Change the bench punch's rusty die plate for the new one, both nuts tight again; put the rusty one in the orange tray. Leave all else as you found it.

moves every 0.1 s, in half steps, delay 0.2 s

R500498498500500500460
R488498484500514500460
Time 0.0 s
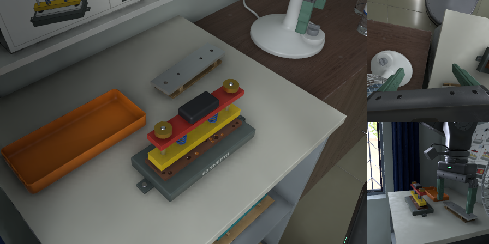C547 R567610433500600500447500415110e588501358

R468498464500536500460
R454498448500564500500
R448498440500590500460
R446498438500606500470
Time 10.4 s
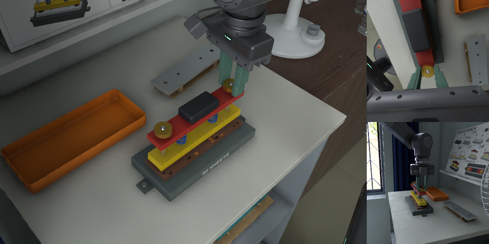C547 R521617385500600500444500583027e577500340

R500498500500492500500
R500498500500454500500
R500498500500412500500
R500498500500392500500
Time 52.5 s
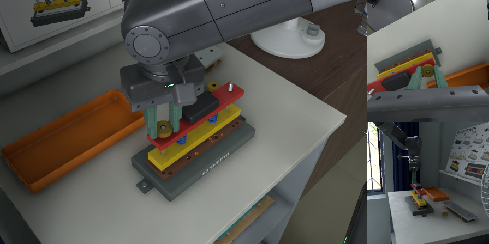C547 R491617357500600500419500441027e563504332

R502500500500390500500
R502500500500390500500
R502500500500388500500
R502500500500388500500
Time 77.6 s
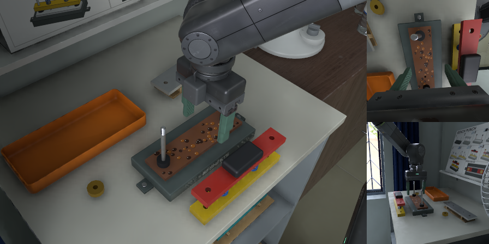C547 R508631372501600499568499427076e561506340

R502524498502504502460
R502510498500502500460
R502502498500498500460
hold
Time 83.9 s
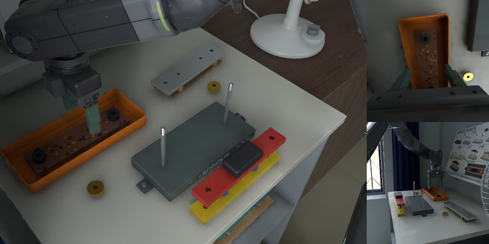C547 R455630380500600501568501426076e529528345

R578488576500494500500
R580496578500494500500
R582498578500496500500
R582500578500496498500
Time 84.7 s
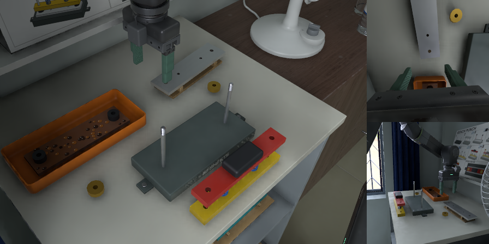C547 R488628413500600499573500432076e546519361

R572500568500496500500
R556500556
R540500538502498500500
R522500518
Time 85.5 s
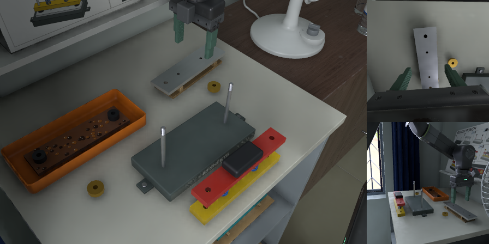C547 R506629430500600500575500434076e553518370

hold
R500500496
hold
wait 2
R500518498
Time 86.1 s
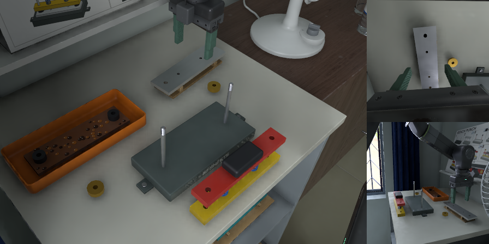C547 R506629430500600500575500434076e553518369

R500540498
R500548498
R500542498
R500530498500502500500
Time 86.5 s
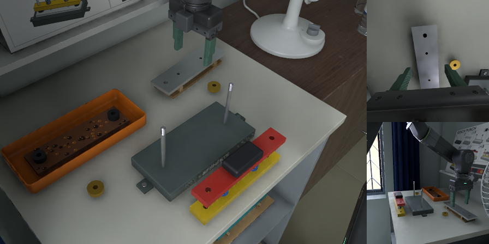C547 R505636430500600500575500434076e551521371

R502518498500504500460
R502508500500500500460
R502500500500498500460
R500498498500498500460
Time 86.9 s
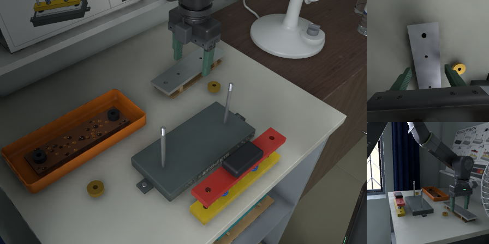C547 R505641430500600500574500433076e549523373

R500498498500498500460
R500498498500500500490
R502498498500500500490
R502498498500500500490
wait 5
R502468498500504500500
R502438496500514500500
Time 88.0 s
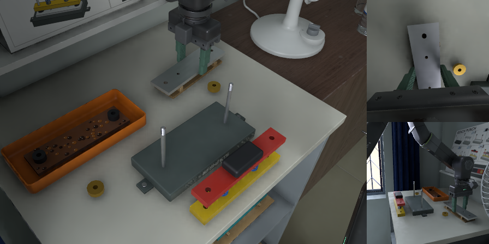C547 R505641430500600500575500434056e549523373

R500414488502548502500
R498406476502582502500
R498412462500600500500
R500426452498606500500
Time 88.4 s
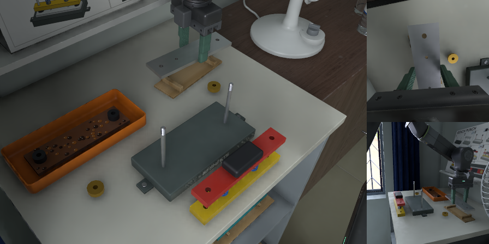C547 R506628428500600500555500417056e553519369

R502440440500606500500
R502450432500606500500
R500458426500606502500
R500464424500608502500
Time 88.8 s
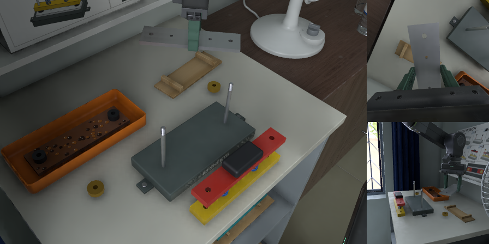C547 R505614417500600501479501402056e560511359

R502470420498608500500
R502476420498606500500
R500480420500606502500
R500482418500608502500
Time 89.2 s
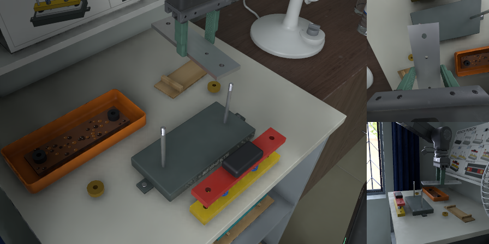C547 R505607398501600500409500458056e568504347

R502484418500608500500
R502488418500604500500
R502498420500596500500
R502508426500584502500
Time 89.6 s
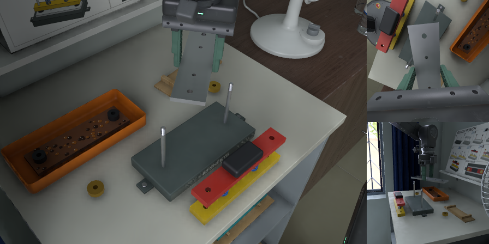C547 R505605381500600500407500537056e574501338

R502520450500556502500
R502526476500526500500
R502518492
hold
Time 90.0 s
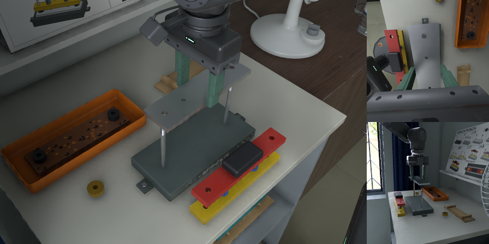C547 R505610369500600500431500573056e574500335

R502494500
hold
hold
hold
hold
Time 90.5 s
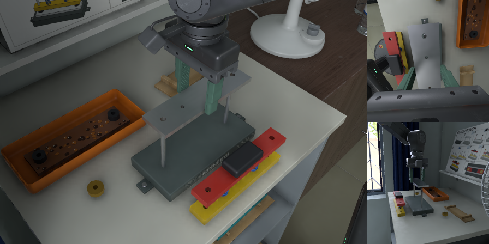C547 R505611369500600500432500573056e574500335

R504494502
hold
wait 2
R502504498500502500500
R500512498
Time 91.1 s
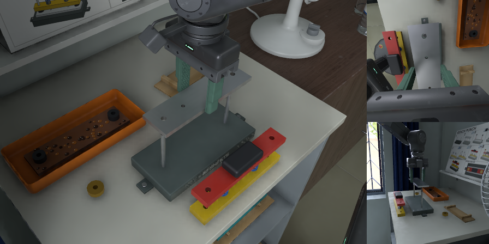C547 R505611369500600500431500573056e574500335

R502516498
R502514500
R502508500
hold
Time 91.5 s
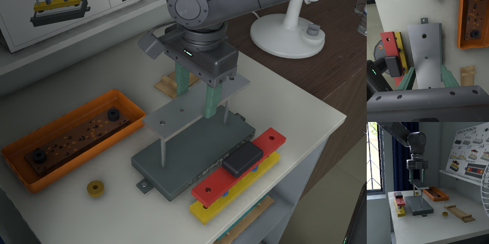C547 R505614369500600500432500573056e571501335

hold
hold
R502514500
R502538500
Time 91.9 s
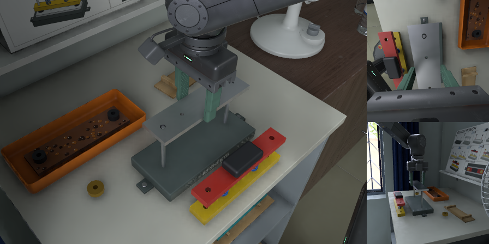C547 R505615369500600500432500573056e571501336

R502550500
R502548500
R502548500
R504548500
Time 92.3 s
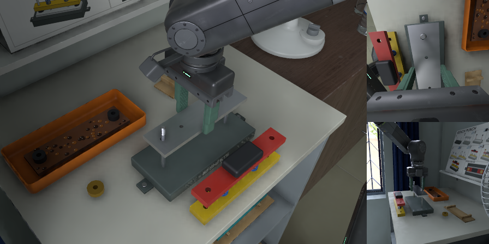C547 R505626369500600500432500574056e564504337

R504546500
R502538498
R502526498
R502518500500500500514
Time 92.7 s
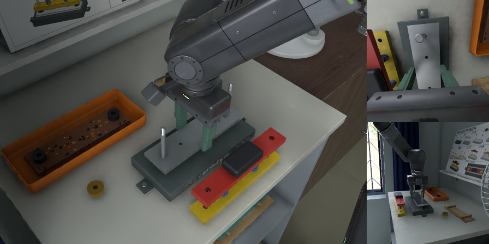C547 R505637369500600500432500573056e557508339

R502508500
hold
hold
hold
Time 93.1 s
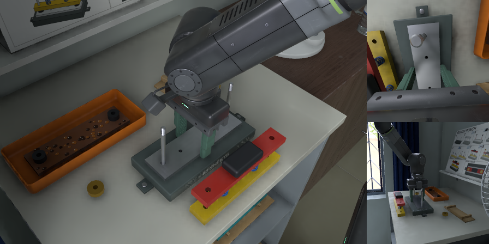C547 R505640369500600500432500573057e555509340

hold
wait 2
R502474500500500500472
R500446500500502502500
R494420498496504504500
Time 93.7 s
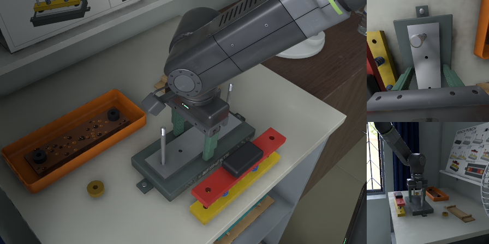C547 R505638369500600500432500573070e556508339

R482406496492508506500
R460406494490510510500
R440418490490512514500
R418438488488514514500
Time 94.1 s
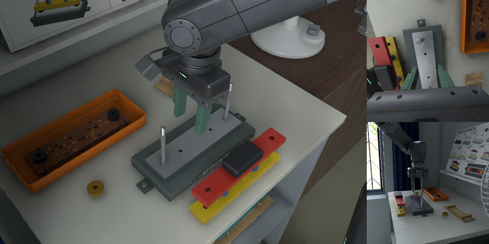C547 R500619369495600496436500577042e567503337

R404454488488514514500
R396474488490514514500
R392488486490514516500
R392500486490514518500
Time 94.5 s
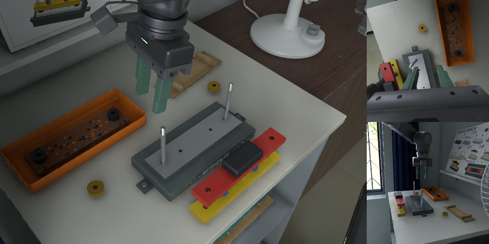C547 R480609366484598489445500583042e562505338

R392506486490514518500
R394514486490514518500
R396524488492514518500
R404540490492514518500
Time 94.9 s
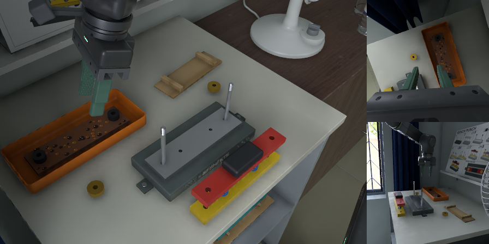C547 R456610363471594484454500589042e549512339

R412556490492514518500
R432570492494512516500
R454578496496510516500
R478568500496508512500
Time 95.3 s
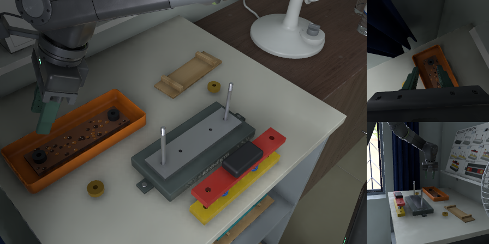C547 R437622361458589483463500593042e536521341

R494550500
R502526500
hold
hold
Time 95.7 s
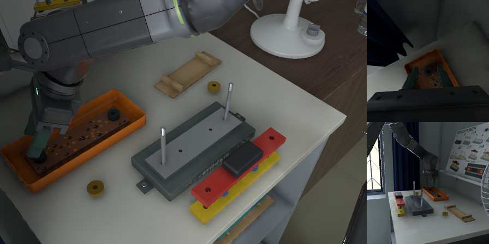C547 R433633361454587483466500594042e531526342

hold
R502524502
R502546502
R502542502500502500500
R502520502500504502460
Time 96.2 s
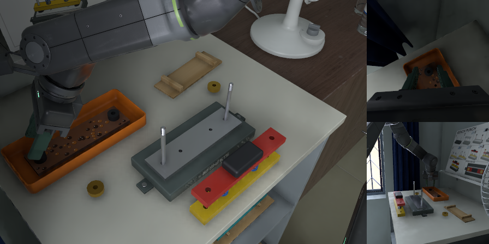C547 R433637361453587483466500594042e528529343

R504506500500502502460
R504502500500498500460
R502498500
R502498500500500500475
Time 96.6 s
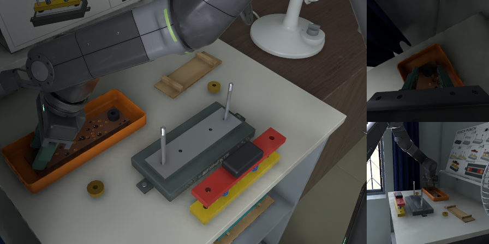C547 R433641361453586483467500594036e527530343

hold
hold
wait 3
R502474500
R508450500500498500500
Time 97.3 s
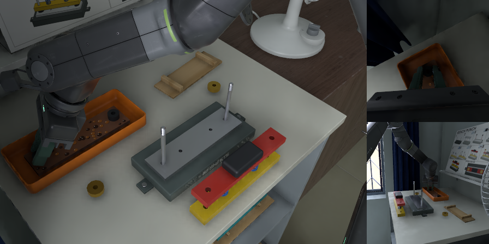C547 R433641361453587483467500594021e527530343

R530434498500492500500
R554432496500488500500
R572432494500484500500
R586438492500480500500
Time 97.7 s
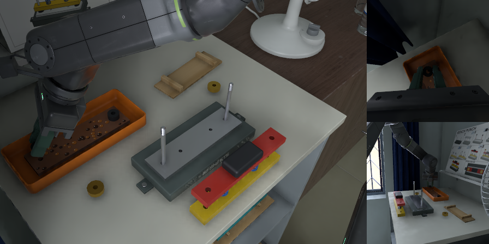C547 R437631361453587482463500593021e535522342

R594442492500480500500
R598446492500480498500
R600450492500478498500
R600452490500478500500
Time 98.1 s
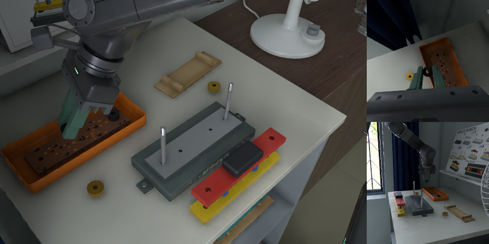C547 R456618359456586476451499587021e552510341

R602456490498480500500
R602462490498480498500
R590476494500482498500
R572492494500488498500
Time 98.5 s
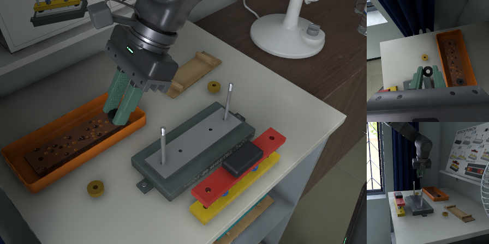C547 R477608357460586469438500579021e570502339

R544512496500494498500
R520524498500496500500
R506520500
hold
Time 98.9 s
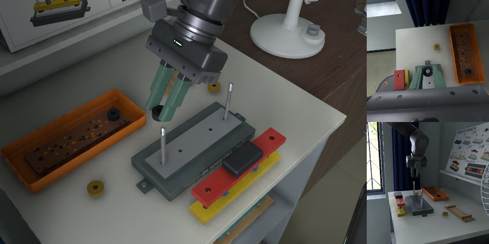C547 R490608356463587466432500574021e575500338

hold
hold
R502508500
R502516498
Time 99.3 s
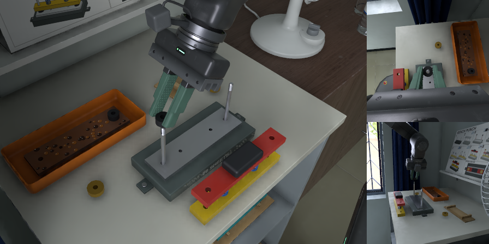C547 R490610356463586466432500573021e575500338

R502520498
R502518500
R502510500
R502502500
